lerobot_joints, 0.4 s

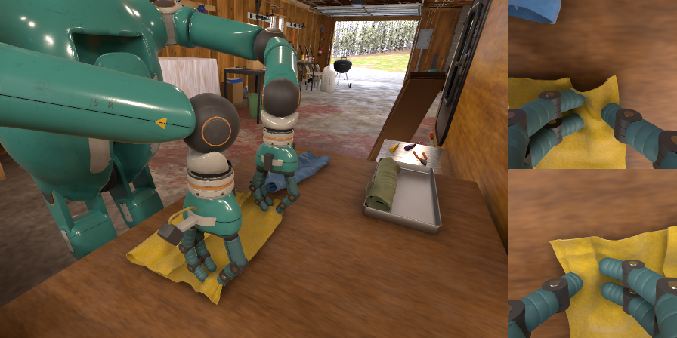R joints 79 43 -79 80 83 -76 -126, 514 -151 817, 0 -1 -100, -100 0 0, 13, tips 0 -16 145, 12 13 146, -12 15 146. L joints 84 35 -84 80 -96 74 62, 498 73 817, 1 0 -100, 100 -1 1, 13, tips 0 15 145, 12 -14 146, -12 -14 146. Torso joints 481. Base. Camera 725 -394 1138, -47 78 -41, 85 53 3
{"right_j1.pos": 78.9, "right_j2.pos": 43.3, "right_j3.pos": -78.9, "right_j4.pos": 80.2, "right_j5.pos": 82.5, "right_j6.pos": -75.8, "right_j7.pos": -126.2, "right_grip.pos": 10, "right_thumb_x.pos": 0.0, "right_thumb_y.pos": -16.0, "right_thumb_z.pos": 144.9, "right_index_x.pos": 11.5, "right_index_y.pos": 13.5, "right_index_z.pos": 146.3, "right_middle_x.pos": -11.5, "right_middle_y.pos": 14.5, "right_middle_z.pos": 146.2, "left_j1.pos": 84.1, "left_j2.pos": 34.9, "left_j3.pos": -84.1, "left_j4.pos": 79.6, "left_j5.pos": -95.9, "left_j6.pos": 73.5, "left_j7.pos": 62.2, "left_grip.pos": 10, "left_thumb_x.pos": 0.0, "left_thumb_y.pos": 15.4, "left_thumb_z.pos": 145.1, "left_index_x.pos": 11.5, "left_index_y.pos": -14.5, "left_index_z.pos": 145.9, "left_middle_x.pos": -11.5, "left_middle_y.pos": -14.4, "left_middle_z.pos": 146.3, "t1.pos": 481.0, "forward.pos": 0.0, "left.pos": 0.0, "turn_left.pos": 0.0}

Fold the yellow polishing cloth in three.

{"right_j1.pos": 78.9, "right_j2.pos": 43.4, "right_j3.pos": -79.0, "right_j4.pos": 80.3, "right_j5.pos": 82.4, "right_j6.pos": -75.7, "right_j7.pos": -126.1, "right_grip.pos": 2, "right_thumb_x.pos": 0.0, "right_thumb_y.pos": -10.7, "right_thumb_z.pos": 145.3, "right_index_x.pos": 11.5, "right_index_y.pos": 7.3, "right_index_z.pos": 147.2, "right_middle_x.pos": -11.5, "right_middle_y.pos": 8.2, "right_middle_z.pos": 147.1, "left_j1.pos": 84.2, "left_j2.pos": 34.9, "left_j3.pos": -84.2, "left_j4.pos": 79.6, "left_j5.pos": -96.0, "left_j6.pos": 73.5, "left_j7.pos": 62.3, "left_grip.pos": 1, "left_thumb_x.pos": 0.0, "left_thumb_y.pos": 9.0, "left_thumb_z.pos": 146.0, "left_index_x.pos": 11.5, "left_index_y.pos": -9.6, "left_index_z.pos": 146.9, "left_middle_x.pos": -11.5, "left_middle_y.pos": -8.2, "left_middle_z.pos": 147.3, "t1.pos": 480.3, "forward.pos": 0.0, "left.pos": 0.0, "turn_left.pos": 0.0}
